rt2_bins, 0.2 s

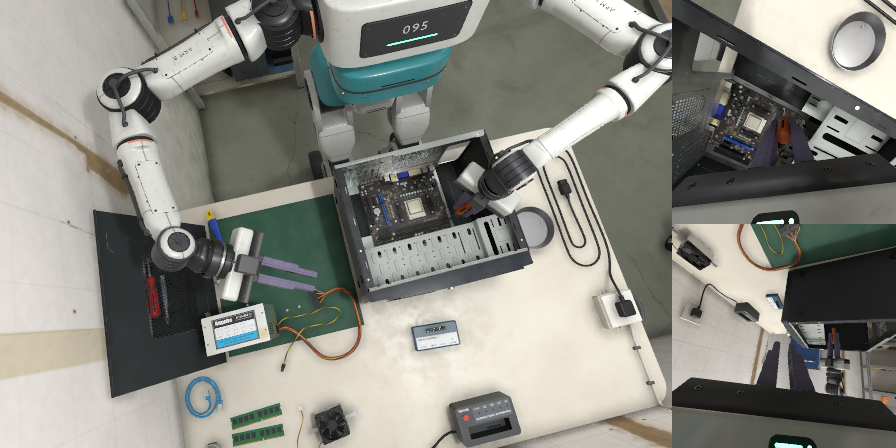R 531 -305 1020, 36 77 -53, -91 42 0, 16. L 434 106 851, 0 -6 -100, 81 59 -4, 20. Base. Camera 609 -260 1802, -22 5 -97, 25 97 -1

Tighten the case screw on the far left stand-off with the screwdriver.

0 128 128 128 128 128 128 224 128 128 130 128 128 128 255 128 128 128
